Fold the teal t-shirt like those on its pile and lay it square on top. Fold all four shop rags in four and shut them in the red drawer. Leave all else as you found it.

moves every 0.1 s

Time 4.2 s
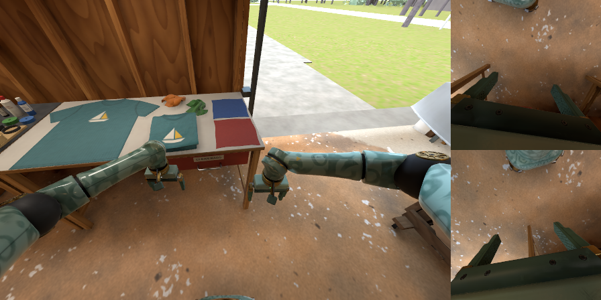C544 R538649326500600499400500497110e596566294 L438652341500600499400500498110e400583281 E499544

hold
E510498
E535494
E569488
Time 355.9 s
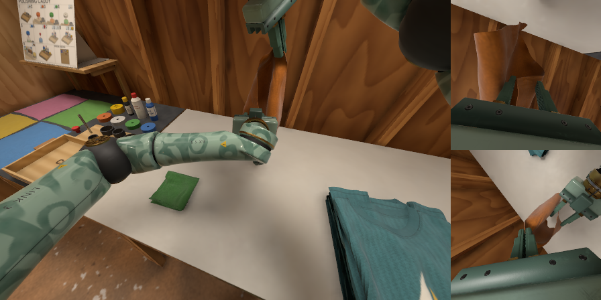C543 R533527359543587525435549443003e552504292 L521571363513527595401500514041e442560301 E500543

hold
hold
hold
hold
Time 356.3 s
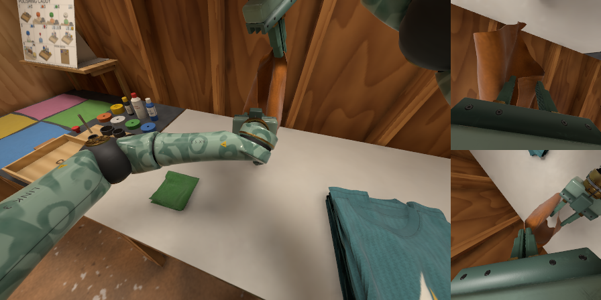C543 R533527359543587525435549443003e552504292 L521571363513527595401500514041e442560301 E500543

hold
hold
L500499499500500500490
hold
L501500500
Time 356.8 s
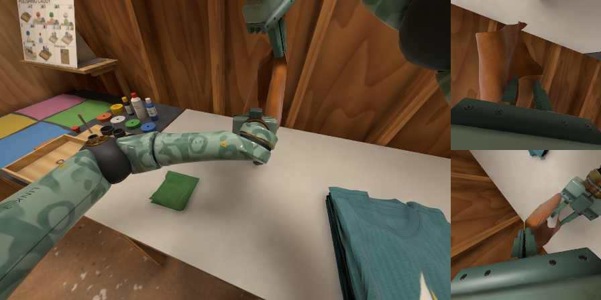C543 R533527359543587525435549443003e552504292 L521571363513528595401500514031e442560301 E500543

hold
hold
L500499499500500500490
L500499499500500500490
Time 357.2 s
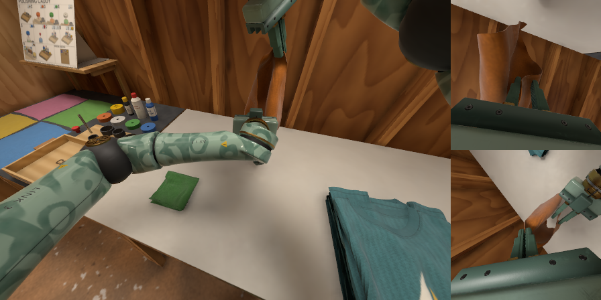C543 R533527359543587525435549443003e552504292 L521571363513528595401500514021e442560301 E500543

L500500499500500500503
L500500500500500500493
L500500500500500500490
hold
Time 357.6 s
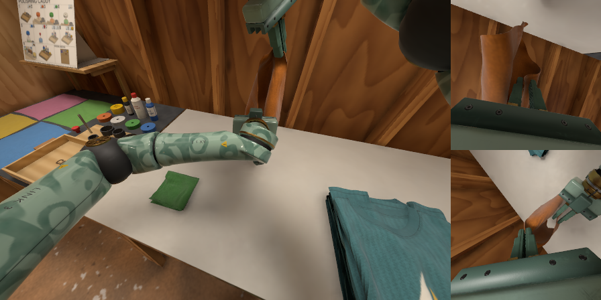C543 R533527359543587525435549443003e552504292 L521572363513528595401500514014e442560301 E500543

L501500499
L501500499500500500494
hold
L500499500500500500495
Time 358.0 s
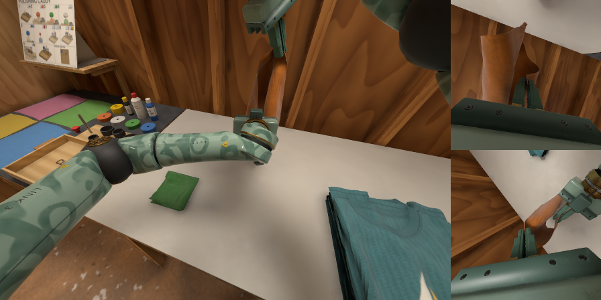C543 R533527359543587525435549443003e552504292 L521572363513528595401500514007e442560301 E500543

hold
L501500500
hold
hold
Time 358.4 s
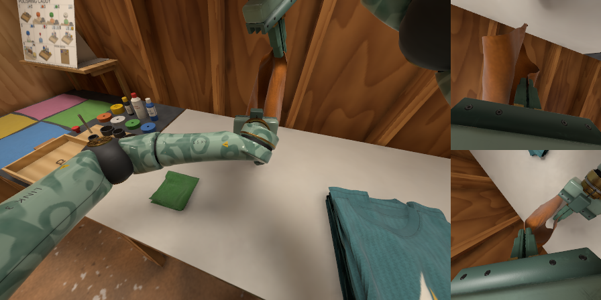C543 R533527359543587525435549443003e552504292 L521572363513528595401500514002e443560301 E500543

hold
hold
hold
hold
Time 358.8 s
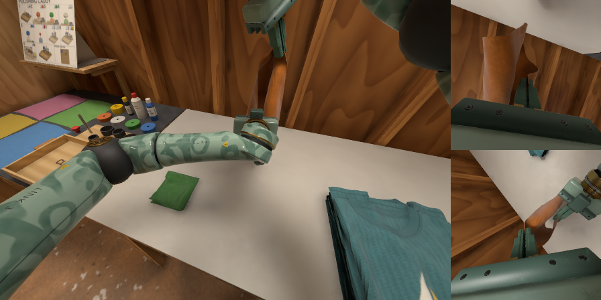C543 R533527359543587525435549443003e552504292 L521572363513528595401500514002e443560301 E500543

hold
hold
hold
hold
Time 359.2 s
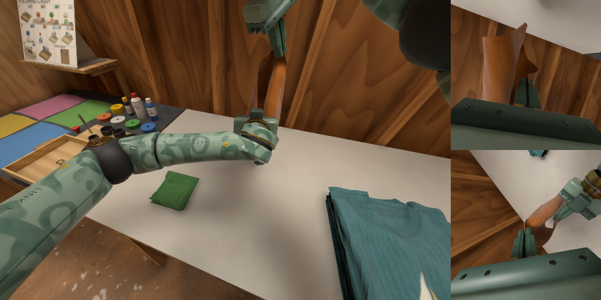C543 R533527359543587525435549443003e552504292 L521572363513528595401500514002e443560301 E500543

hold
hold
hold
hold
R497502498499496501500 L489497497498503506500e487491503
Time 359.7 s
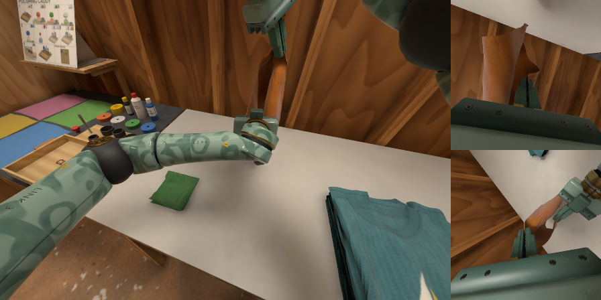C543 R533527359543587525435549443003e552504292 L521572363513528595401500514002e443560301 E500543

R494505497499493502500 L479496494496506511500e474485503
R492506496499492502500 L473495492495507514500e468482502
R492505495499492503500 L473495492495507514500
R492505495499492503500 L473495492495508514500
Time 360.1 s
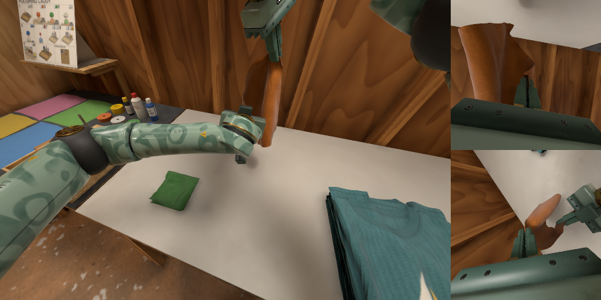C543 R530530358538588528440547435003e557505292 L512570360517536592404484523002e431554302 E500543

R493505495499492503500 L473495493495508514500
R492505495499492502500 L473495492495507515500
R492505495499492502500 L474495492495507515500
R492506496499491503500 L474495492495507514500e474480494
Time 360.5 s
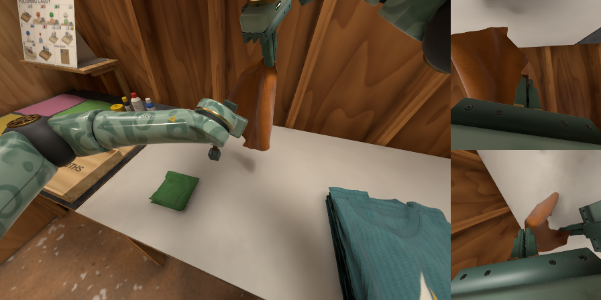C543 R527532356531590531447544428003e561506293 L501568357518546587412467536002e420547300 E500543

R492506496499491503500 L473495493495507514500
R492505495499492503500 L472495493495507514500
R493505495499492502500 L474495492495508514500
R495504495499492502500e508509504 L481492493494508512500
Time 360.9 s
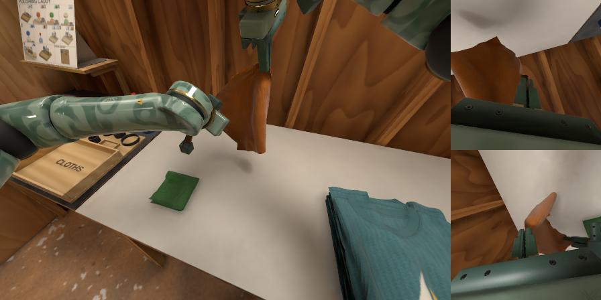C543 R524535355525591533453541422003e565508294 L491567355517555582423456546002e409540297 E500543

R498503494499492501500 L488489494493508511500
R501503493499492501500 L492487494493508510500
R500503493499492501500 L492487494493509510500
R499503493499492501500 L492487494492509510500
